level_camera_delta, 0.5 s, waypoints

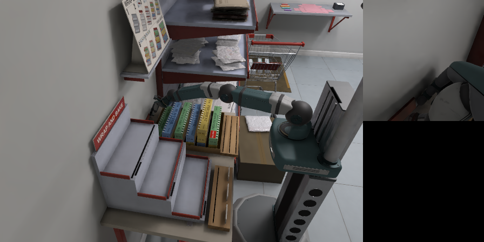R -204 973 1294, -53 79 -30, -22 21 95, 7, tips 15 31 124, 16 63 125, 7 43 74. Base. Camera 1845, 0 62 78, 100 1 0

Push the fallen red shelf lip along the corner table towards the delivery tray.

R499500492500499500501t500500500i499500500m500500500 B500500499
